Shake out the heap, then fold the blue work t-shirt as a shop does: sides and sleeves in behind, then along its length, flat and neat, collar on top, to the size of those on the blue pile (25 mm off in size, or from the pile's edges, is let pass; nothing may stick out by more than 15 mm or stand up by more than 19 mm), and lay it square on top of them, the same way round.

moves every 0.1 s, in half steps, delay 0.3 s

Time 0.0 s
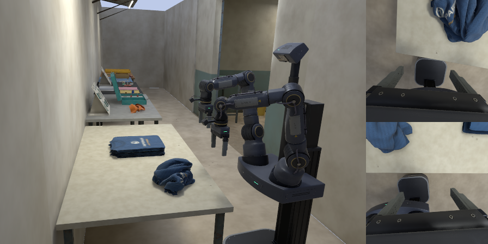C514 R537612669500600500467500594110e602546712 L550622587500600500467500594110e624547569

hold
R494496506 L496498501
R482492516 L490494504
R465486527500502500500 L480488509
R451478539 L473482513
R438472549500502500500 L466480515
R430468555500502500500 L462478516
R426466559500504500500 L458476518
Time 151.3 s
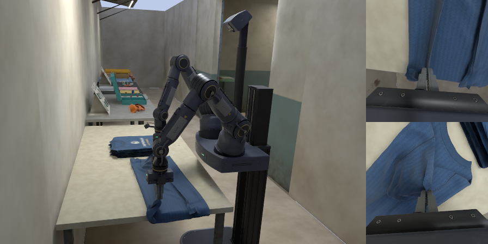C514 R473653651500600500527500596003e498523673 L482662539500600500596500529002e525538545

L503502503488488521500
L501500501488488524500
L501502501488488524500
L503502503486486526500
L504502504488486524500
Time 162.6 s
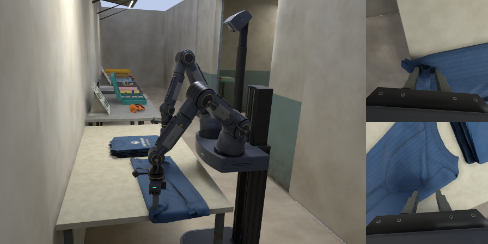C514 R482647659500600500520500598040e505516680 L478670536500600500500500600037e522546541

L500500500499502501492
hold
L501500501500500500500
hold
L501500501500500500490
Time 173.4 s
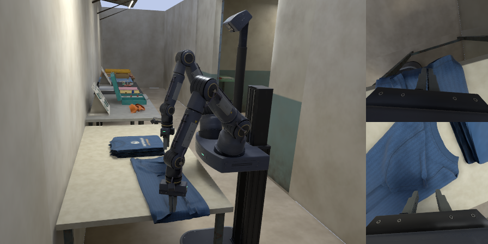C514 R482647659500600500520500598040e505516680 L497669525500600500401500513003e525539545

hold
hold
hold
L507500501500500500511
L511500500500500500521
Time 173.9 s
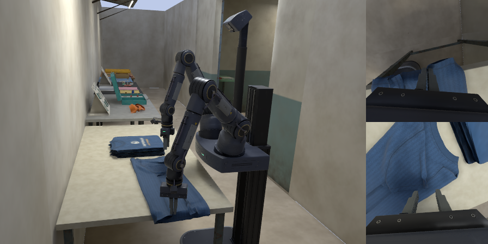C514 R482647659500600500520500598040e505516680 L498671524500600500400500507003e524541544

L514500500
L514500500500500500531
L513500501
L511498500
L508498500
hold
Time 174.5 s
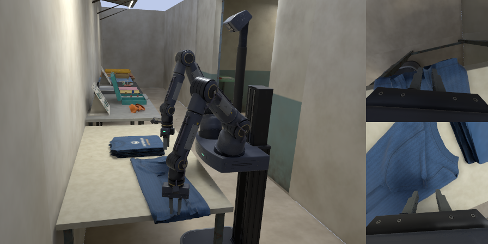C514 R482647659500600500520500598040e505516680 L500671524500600500400500507028e525540543

hold
hold
R501492501500498500503 L501486501500506500500
R501484501500496500508 L501468501500512500504
R501472501500494500500 L500446503500518500500e534462511
R503466503500492500507 L501430504500524500510
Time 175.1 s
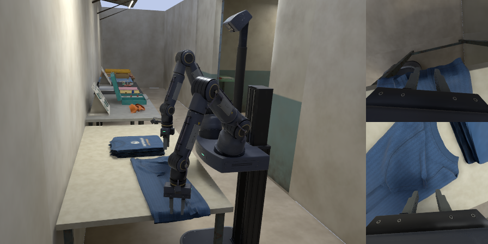C514 R482647659500600500520500598040e505516680 L502670524500600500400500507034e526540543

R503458503500490500500 L504422510499528501500
R504454504500488500507 L506420520500532500508
R503452503500488500500 L507424532500534500500
R504454504500488500507 L509432539500534500508
R504454504500488500500 L510434544500534500500
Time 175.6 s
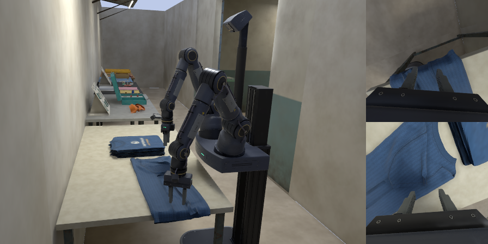C514 R482639659500600500515500599055e510513686 L502656525500600500403500524044e535530547

R503452503500488500506 L511434547500534500508
R503454503500488500500 L512436545500532500500
R503452503500488500507 L512436545501532499508
R504452504500488500500 L511436547501534499500
R503452503500488500507 L511436547500534500508
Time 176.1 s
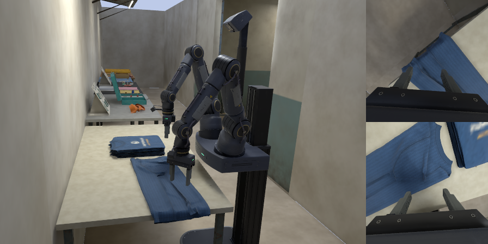C514 R483627660500600500504500600075e519509696 L504638534499600500415500553068e549518555

R503454503500488500500 L511436547500534500500
R503454503500488500506 L511436547500532500508
R503454503500488500500 L511436547501534499500
R503452503500488500507 L512436545501534499508
R504452501501488499500 L509436545500532500500
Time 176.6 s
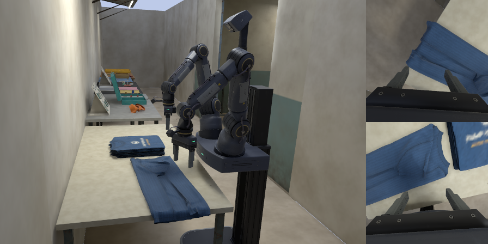C514 R483614660500600499493501600089e526508705 L507621546499600500434500575084e564511563

R503454503500488500506 L511436547500532500507
R503458503500488500500 L510440544500532500500
R503462503500490500500 L509448537501528499503
R503470500501492499500 L506460528501522499500
R501478501 L505472521500514500500
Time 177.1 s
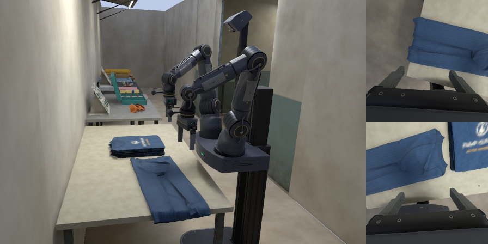C514 R484602661500600500482500598107e532508711 L509604558500600500459500591107e578510568

R501490501500498500500 L502486513500508500500
hold
hold
hold
hold
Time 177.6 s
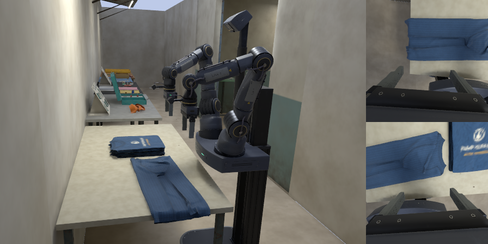C514 R484594661500600500476500597107e534508714 L511594565500600500476500597110e584510569

hold
B500500502
B501499509
B501499519
B502498530
L503500500 B502498539
B503497549
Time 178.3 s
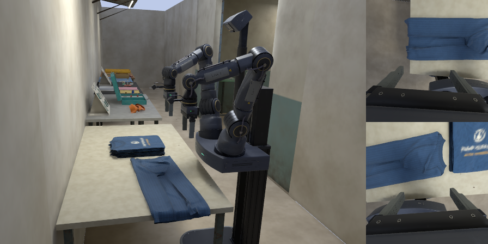C514 R484595660500600500475500597107e533508714 L511594564500600500475500597110e585510569

B504497557
B504496564
B505496572
B505495577
B505495580
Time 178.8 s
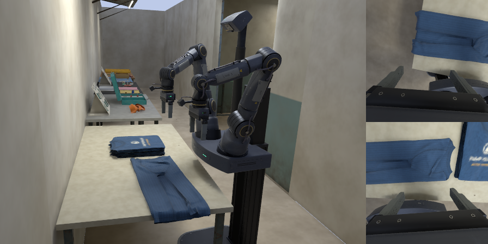C514 R481595648500600500461500592107e522508708 L523594557500600500461500592110e595510573

B505495585
B506495585
B506495585
B506495584
B505496579
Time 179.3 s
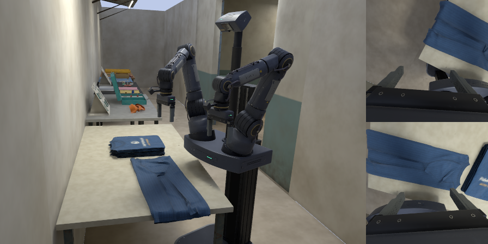C514 R482595624500600500437500578107e505508693 L547594548500600500437500578110e612510583

B505496576
B504496571
B504496565
B504497556
B503497549
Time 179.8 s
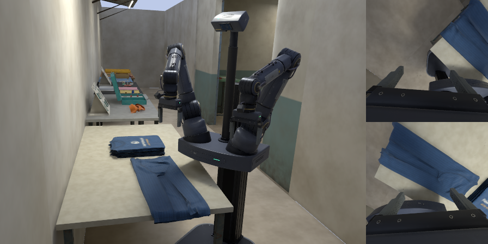C514 R489595600500600500417500556107e491508673 L573594546500600500417500556110e625510598

B502498540
B502498529
B501499519
hold
hold
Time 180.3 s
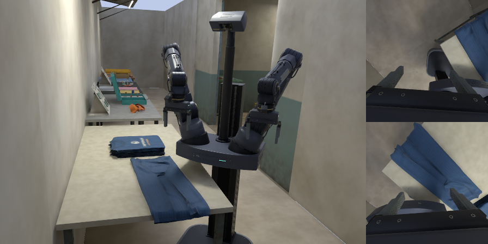C514 R498595586500600500408500539107e485508658 L591594549500600500408500539110e632510611

hold
hold
R499504499501506501500 L493506499501504501500
R496508493501512501497 L483514497501506501495
R491514489503518503500 L473524493503510503500
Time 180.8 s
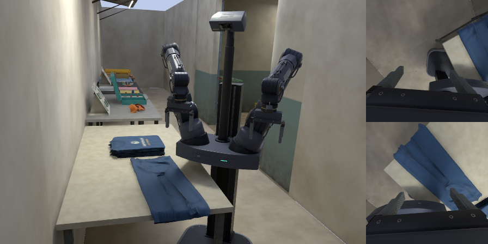C514 R500595583500600500407500536107e485508655 L594594550500600500407500536110e633510613

R490518487503524503500 L465530491504514504491
R490522485504530504500 L456534488506518506500
R490524482506532506490 L453536488506520506496
R488524480506532506500 L453538488506520506500
R487524482503534506495 L452540486504520507495
